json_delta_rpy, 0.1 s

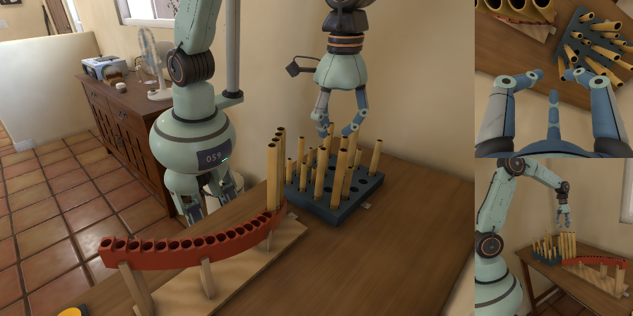R 493 34 270, -1 -2 -100, 0 100 -2, 38, tips 0 -27 146, 23 13 147, -23 13 147. Base. Camera 780 -421 520, -69 50 -52, 62 79 -7

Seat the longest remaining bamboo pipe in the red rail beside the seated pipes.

{"arm": {"position": {"x": 3.2, "y": 9.3, "z": -7.9}, "rotation": {"roll": 0.0, "pitch": 0.0, "yaw": -1.6}}}
